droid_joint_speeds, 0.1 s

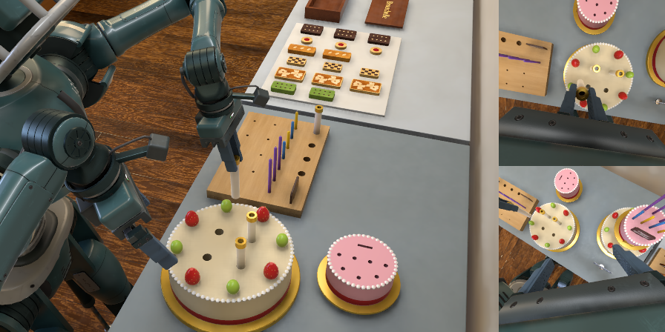R joints 125 73 -78 130 -64 96 -147, 327 -236 1250, 36 21 -91, 51 -86 0, 110. L joints 111 32 -95 117 -84 84 -109, 404 73 1118, 23 -5 -97, -23 -97 -1, 21. Torso joints 455. Base. Camera 504 -745 1822, -6 75 -66, 100 9 0

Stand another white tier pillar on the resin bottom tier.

[0.00, 0.00, 0.00, 0.00, 0.00, 0.00, 0.00, 0.00, -0.04, -0.64, 0.12, -0.04, -0.03, -0.08, 0.34, 0.85, 0.000, 0.000, 0.000, 0.00]
